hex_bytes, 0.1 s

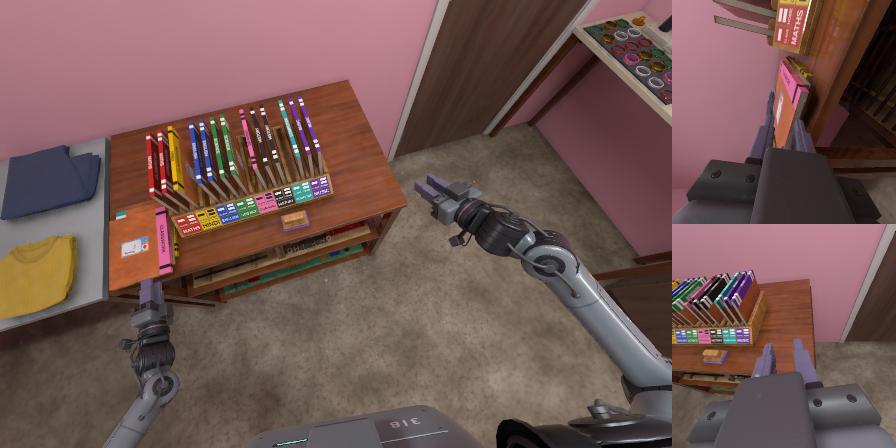R 224 533 315, -44 43 79, 87 0 49, 28. L -543 733 91, -41 17 90, 7 99 -15, 28. Base. Camera 789, 0 93 36, 100 0 0

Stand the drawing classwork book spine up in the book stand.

800800800800800800B4A80C85F83D8BC7FF7F5B4A800800800
